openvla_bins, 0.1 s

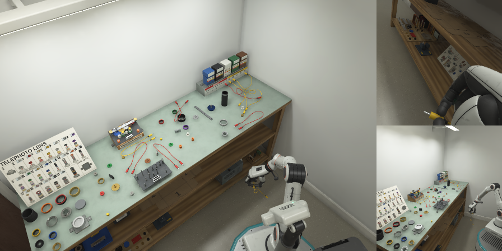R 484 451 1833, 2 83 56, -97 -11 20, 0, tips 24 55 154, 26 80 156, 10 64 89, -14 61 80, -31 59 72. Base. Camera 2110, -7 -69 -72

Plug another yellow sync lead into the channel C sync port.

127 125 123 129 131 132 0 128 128 128 128 128 128 128 128 128 128 128 128 128 128 128 128 128 128
